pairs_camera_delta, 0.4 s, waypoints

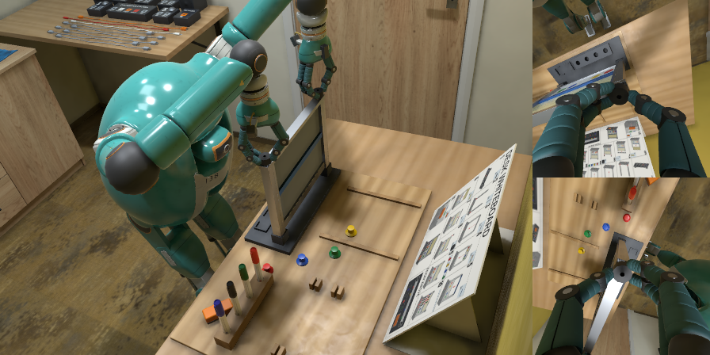R -3 -49 1092, 13 75 64, -99 4 16, 17, tips 0 -18 145, 12 15 147, -12 17 146. L 135 -226 1270, 14 75 64, 80 -47 38, 16, tips 0 16 145, 12 -17 146, -12 -17 146. Base. Camera 980, -14 -75 -65

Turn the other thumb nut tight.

R: position x=+0 y=+1 z=-1 rotation rx=+7.8 ry=+40.0 rz=+34.5 grip=-15 thumb thumb_x=+0 thumb_y=+20 thumb_z=-8 index index_x=+0 index_y=-16 index_z=-6 middle middle_x=+0 middle_y=-15 middle_z=-5 | L: position x=+1 y=+1 z=-1 rotation rx=+7.1 ry=+39.7 rz=+35.0 grip=-15 thumb thumb_x=+0 thumb_y=-27 thumb_z=-14 index index_x=+0 index_y=+21 index_z=-9 middle middle_x=+0 middle_y=+23 middle_z=-10 | base forward=+0 left=+0 turn_left=+0.0
